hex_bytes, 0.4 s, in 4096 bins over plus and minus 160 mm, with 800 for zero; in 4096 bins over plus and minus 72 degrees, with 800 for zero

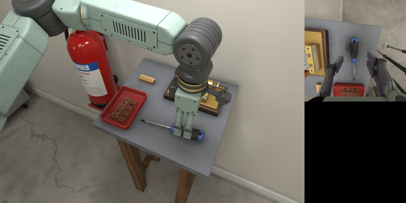R 70 463 300, 0 100 0, -36 0 -93, 65. Base. Camera 547, -4 78 62, 100 5 0

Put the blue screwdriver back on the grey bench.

6159AE5157F67FE801000800800800
